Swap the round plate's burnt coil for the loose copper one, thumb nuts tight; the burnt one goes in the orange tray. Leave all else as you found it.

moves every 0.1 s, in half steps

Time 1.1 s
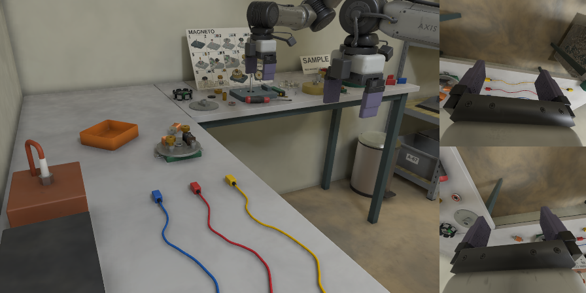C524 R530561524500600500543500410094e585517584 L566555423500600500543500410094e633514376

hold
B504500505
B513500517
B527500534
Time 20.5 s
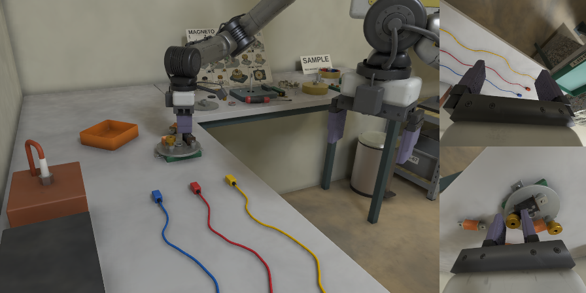C524 R475587470500600500497500400031e511534544 L556555372500600500575500433094e631533349

R500500498500616500500e546556477
R500500500500616500500
R502500500500616500500
R500500500500616500500
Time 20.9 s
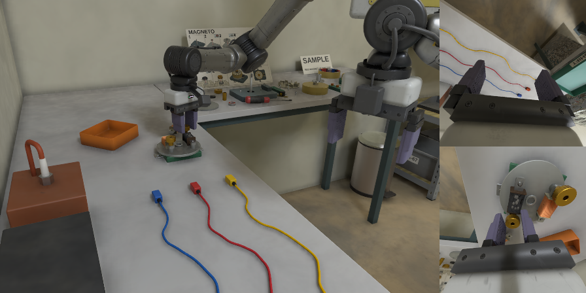C524 R476587470500600500424500436031e521546538 L556555372500600500575500433094e631533349

R500500500500616500500
R500500498500608500500
R500500498502570500500
R500500500502528500500
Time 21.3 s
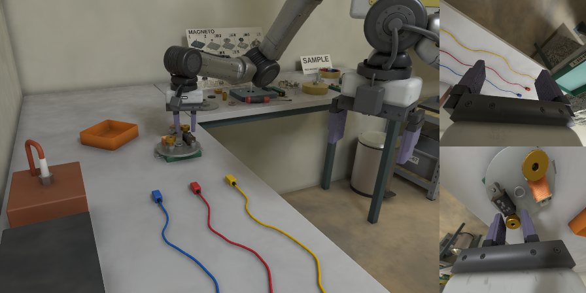C524 R476587470501600500400501493031e530555529 L557555372500600500575500433094e631533349

hold
R500500502500500500469
hold
hold
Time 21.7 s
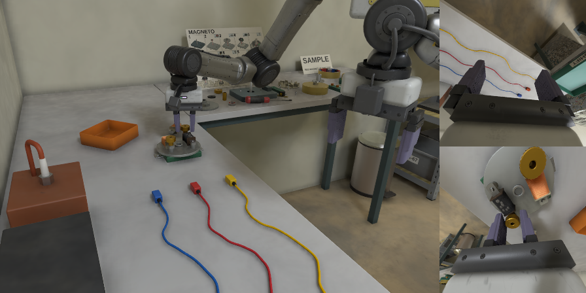C524 R476587470500600500400500493024e530555529 L557555372500600500575500433094e631533349

hold
hold
hold
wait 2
R498500500500452502500
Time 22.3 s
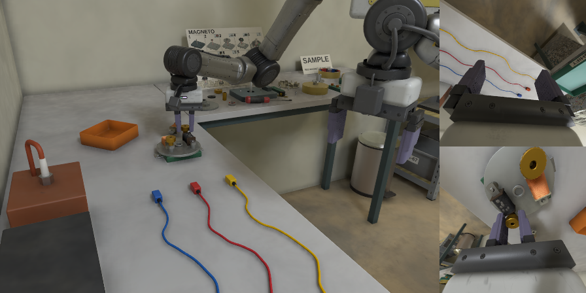C524 R476587470500600500400500491023e530555529 L557555372500600500575500433094e631533349

R498500500500406502500e455456545
R498500500500384500500
R500500500500384500500
R500500500500382500500
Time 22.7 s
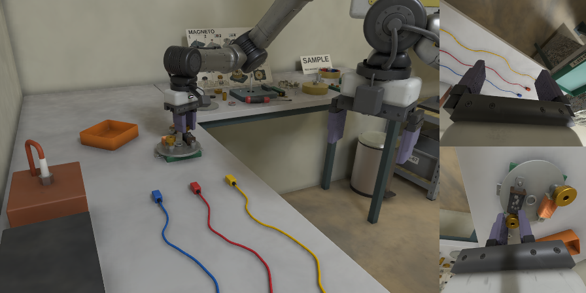C524 R475587470500600500439500421023e521546538 L556555372500600500575500433094e631533349

R500500500500384500500
R500500500500384500500
R500500500500384500500
R500500500500382500500
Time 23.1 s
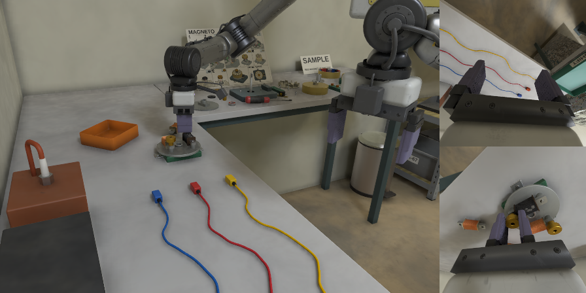C524 R475587470500600500517500402023e512535543 L556555372500600500575500433094e631533349

R500500500500384500500
R500500500500384500500
R500500500500384500500
R500500502500382500500
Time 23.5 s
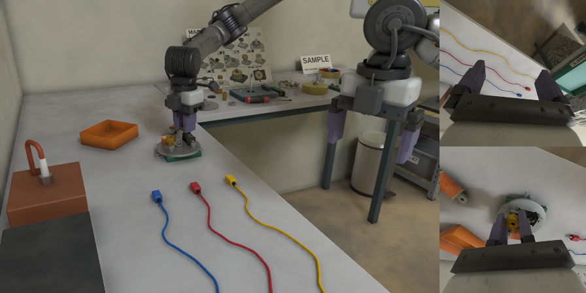C524 R476587470500600500585500447023e504526545 L556555372500600500575500433094e631533349

R500500502500382500500
R500500502500384500500
R500500502500384500500
R498500502500384500500
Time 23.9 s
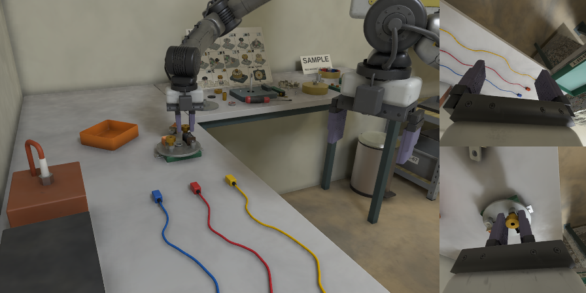C524 R476587470500600500596500527023e499519545 L556555372500600500575500433094e631533349

R498502502500382500500
R498502502500384500500
R498502502500384500500
R498502502500384500500
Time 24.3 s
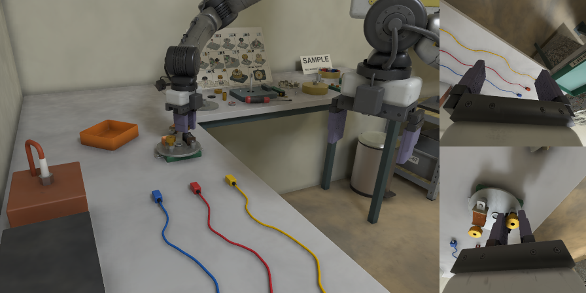C524 R476587470500600500554500584023e496514545 L557555372500600500575500433094e631533349

R498502502500382500500
R498502502500384500500
R498502500500382500500
R498502500500382500500
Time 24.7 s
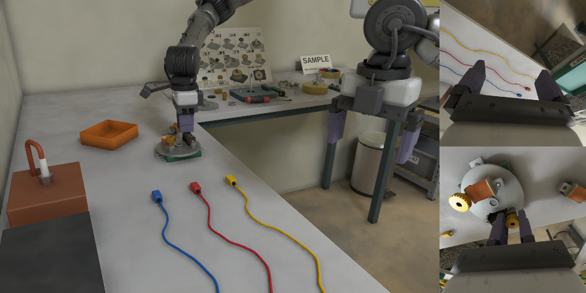C524 R476587470500600500463500593023e494510544 L557555372500600500575500433094e631533349

R498502500500384500500
R498502500500384500500
R498502500500390500510
R498502500500428500508
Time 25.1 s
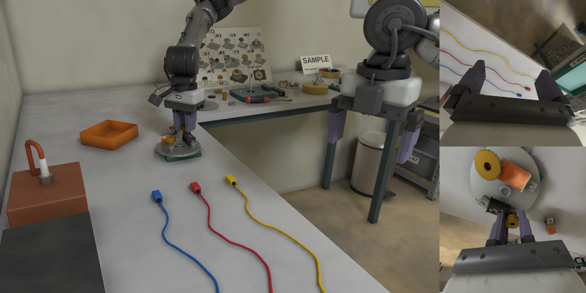C524 R476587470500600500408500540023e493508543 L556555372500600500575500433094e631533349

hold
hold
R500500498500508500500
R500500498500546500500
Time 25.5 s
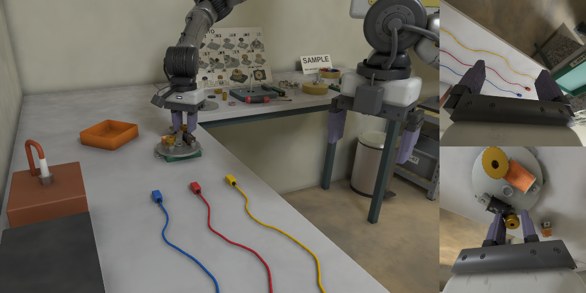C524 R475587470500600500408500539031e492508543 L556555372500600500575500433094e631533349

R500500500500588500500
R500500500500612500500
R500500500500616502500e510518504
R500500500500618500500
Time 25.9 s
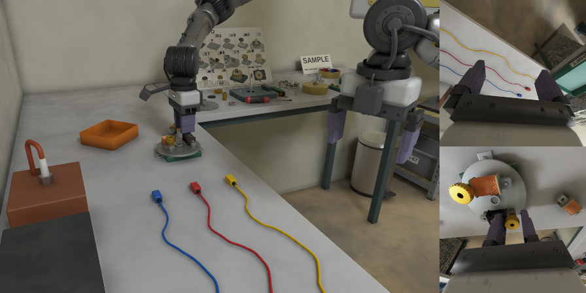C524 R475587470500600500463500593031e494510544 L556555372500600500575500433094e631533349

R502500500500618500500
R500498500500618500500
R500500500500616500500
R500502500500616500500
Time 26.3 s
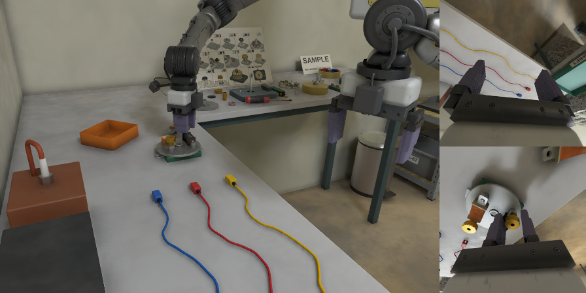C524 R475587470500600500544500590031e496513545 L556555372500600500575500433094e631533349

R500502500500616500500
R500500500500618500500
R500498498500618500500e518526502
R500500498500616500500
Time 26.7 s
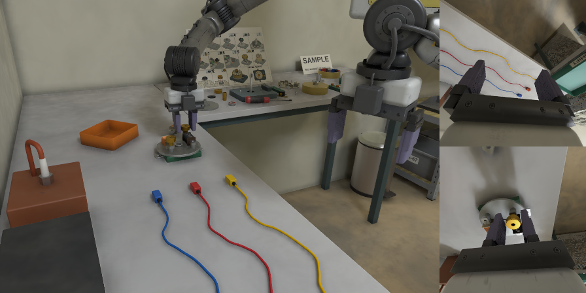C524 R475587470500600500596500527031e498517545 L556555372500600500575500433094e631533349

R500502500500616500500
R500502500500616500500
R500500500500616500500
R500500500500618500500
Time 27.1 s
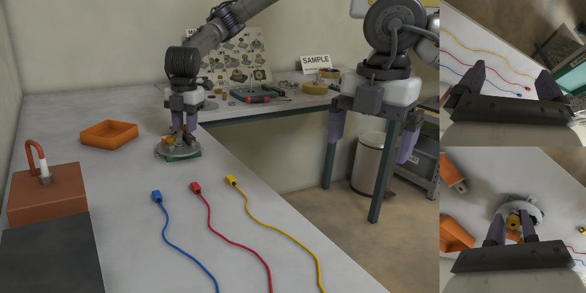C524 R475587470500600500585500447031e503523545 L556555372500600500575500433094e631533349

R500500500500616500500
R500500500500616500500
R500500500500616500500e536548491
R500500500500616500500
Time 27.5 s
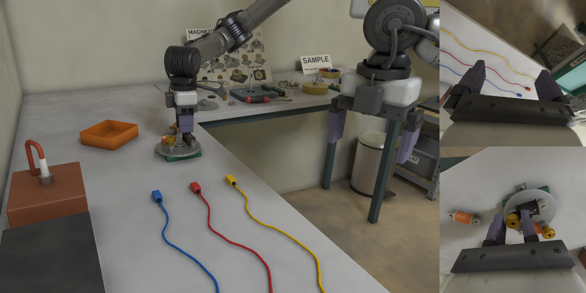C524 R475587470500600500518500402031e509531544 L556555372500600500575500433094e631533349

R502502500500616500500
R500500500500616500500
R500500500500618500500
R500500500500616500500
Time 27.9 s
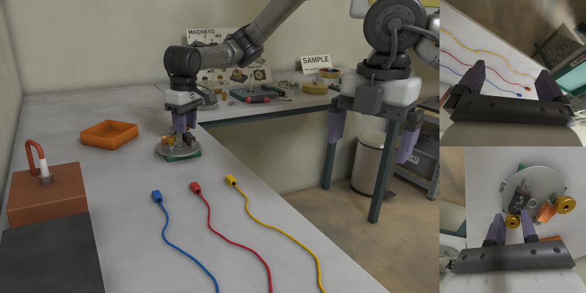C524 R475587470500600500438500421031e518542540 L556555372500600500575500433094e631533349

R502502500500616500500
R500500498500616500500
R500500498500608500500
R500500500502570500500
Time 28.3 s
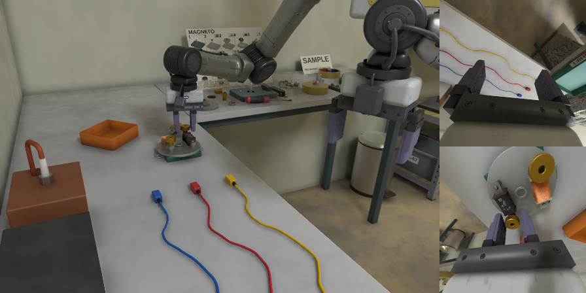C524 R476587470500600499401500487031e528553532 L557555372500600500575500433094e631533349

R500500500502528500500
hold
R498500500500500502469
hold
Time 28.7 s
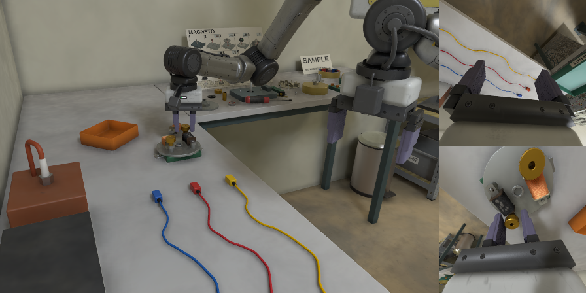C524 R475587470500600500400500493031e529554530 L556555372500600500575500433094e631533349

hold
hold
hold
hold
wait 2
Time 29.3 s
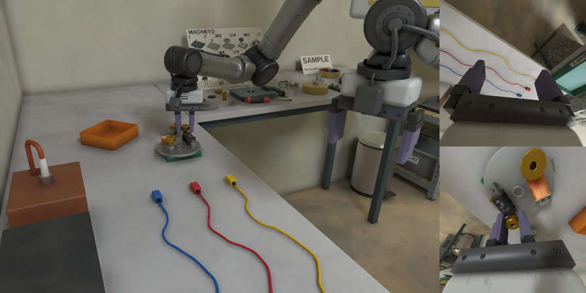C524 R476587470500600500400500493023e529554530 L557555372500600500575500433094e631533349

R498500500500452500500e476476526
R498500500500406500500
R498500500500384500500
R498500500500384500500
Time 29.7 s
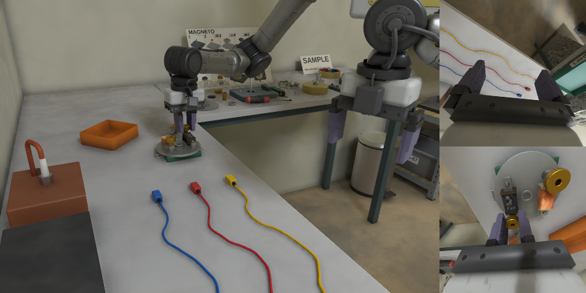C524 R476587470500600500417500444023e523548537 L557555372500600500575500433094e631533349

R498500500500382500500
R498500500500382500500
R498500500500382500500
R498500500500382500500
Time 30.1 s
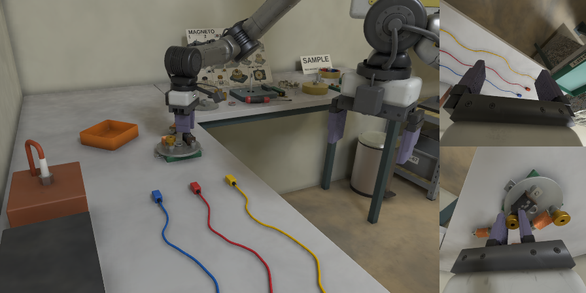C524 R476587470500600500485500401023e513537543 L557555372500600500575500433094e631533349

R498500500502382500500
R498500500502382500500
R498500500500382500500
R498500500500382500500
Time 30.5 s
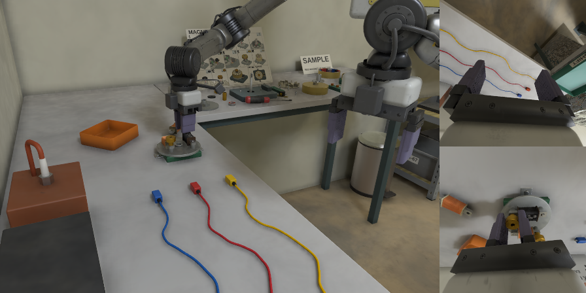C524 R476587470500600500564500423023e506527545 L557555372500600500575500433094e631533349

R498500500500382500500
R498500500500382502500
R498500500500382502500
R498500500500382500500
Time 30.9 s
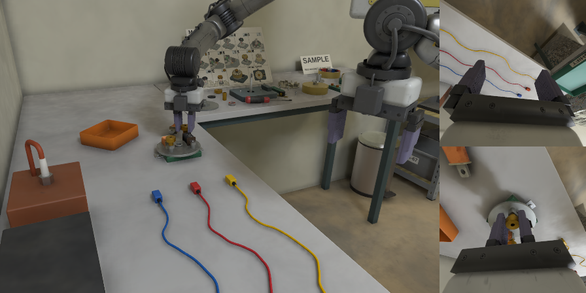C524 R476587470500600500600500496023e500520545 L557555372500600500575500433094e631533349

R498500500500382502500
R498500500500382502500
R498500500500384500500
R498500500500384500500
